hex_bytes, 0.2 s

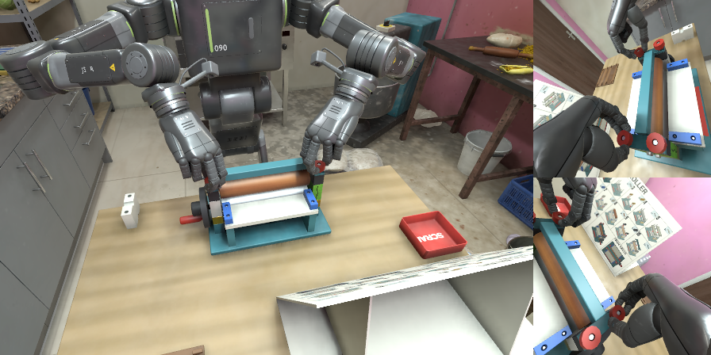R -116 372 437, 0 100 0, 65 0 -76, 15, tips 22 33 123, 23 66 125, 5 59 124, -10 43 56, -22 42 51. L 102 371 486, -1 100 0, 69 0 72, 15, tips 8 -32 123, 24 -60 124, 8 -64 125, -10 -42 56, -22 -41 51. Base. Camera 1429, -1 64 76, 100 1 0

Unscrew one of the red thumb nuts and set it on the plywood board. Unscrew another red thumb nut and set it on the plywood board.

7F77F97F88047FE619FFF7E28037FE8008008008018108028008008008008008008027FC8008057EA619FF78117FC7FD800800800800800800800800800800800800800800800
